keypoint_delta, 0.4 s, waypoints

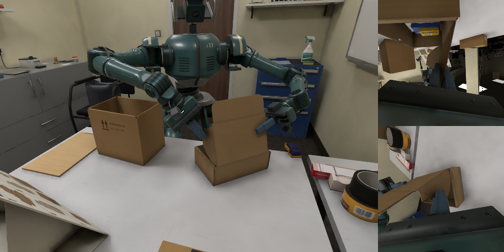R 34 314 586, 62 79 0, -74 58 -35, 0. L 226 320 629, -83 33 -45, 37 -29 -88, 9. Base. Camera 478, -1 43 90, 100 2 0

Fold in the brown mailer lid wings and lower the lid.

R511515540505496483498501482 L492511519503493495510495477 B500500500
